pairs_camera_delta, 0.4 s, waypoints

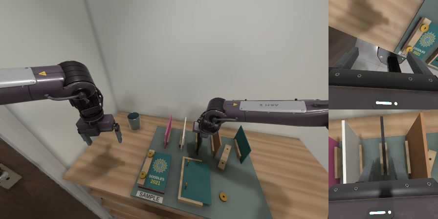R 209 124 670, 13 33 93, 97 13 -18, 40. L -243 128 488, 0 80 60, 99 -6 9, 110. Base. Camera 659, 0 -80 -60

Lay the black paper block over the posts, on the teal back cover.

R: position x=+4 y=+13 z=+32 rotation rx=+0.1 ry=-0.1 rz=+0.0 | L: position x=+0 y=+0 z=+0 rotation rx=+0.0 ry=+0.0 rz=+0.0 | base forward=+0 left=+0 turn_left=+0.0
